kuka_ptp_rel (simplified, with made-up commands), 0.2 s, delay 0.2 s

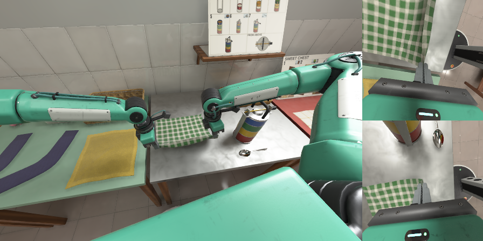R joints 109 55 -119 129 -89 88 -13, 417 -287 100, -10 -24 -97, -99 10 8, 2. L joints 102 22 -108 115 101 -64 -7, 440 -7 102, -10 -16 -98, -99 10 9, 2. Torso joints 583. Base. Camera 131 -26 574, 65 -21 -73, -30 -95 0

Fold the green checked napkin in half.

R: PTP_REL {A1 -0.48, A2 0.03, A3 -0.18, A4 0.62, A5 -0.09, A6 -0.10, A7 0.53}
R: GRIP(0.0)
L: PTP_REL {A1 -0.32, A2 -0.04, A3 -0.19, A4 0.51, A5 -0.17, A6 0.11, A7 0.56}
L: GRIP(0.0)
